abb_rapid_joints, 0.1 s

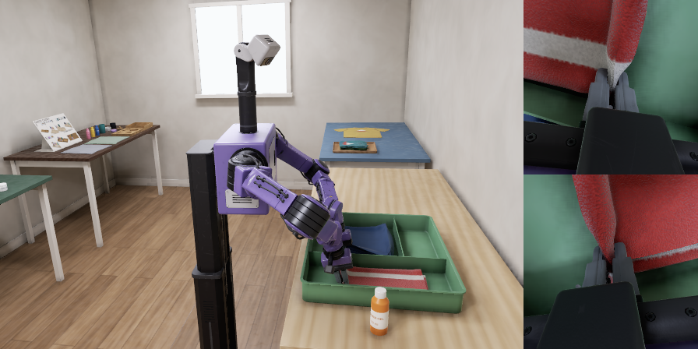R joints 83 53 55 126 -121 -61 21, 375 -150 43, 25 15 -96, 97 -7 24, 10. L joints 51 25 90 109 -116 -87 17, 383 -28 43, 22 -20 -95, -97 7 -24, 9. Torso joints 842. Base. Camera 282 -1440 831, -13 95 -30, 99 12 -4
T_ROB_R: MoveAbsJ [82.8,52.8,55.0,126.2,-121.2,-60.5,21.2], vmax, fine, tool0;
T_ROB_R: g_MoveTo 10.2;
T_ROB_L: MoveAbsJ [51.2,25.1,89.9,108.5,-115.6,-87.1,17.2], vmax, fine, tool0;
T_ROB_L: g_MoveTo 9.5;
Set_torso [841.6];
Set_base [0.0,0.0,0.0];

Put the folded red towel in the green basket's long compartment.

T_ROB_R: MoveAbsJ [81.7,52.5,54.6,126.1,-122.6,-60.4,22.3], vmax, fine, tool0;
T_ROB_R: g_MoveTo 6.7;
T_ROB_L: MoveAbsJ [50.4,25.3,89.2,108.7,-116.5,-86.6,17.6], vmax, fine, tool0;
T_ROB_L: g_MoveTo 6.2;
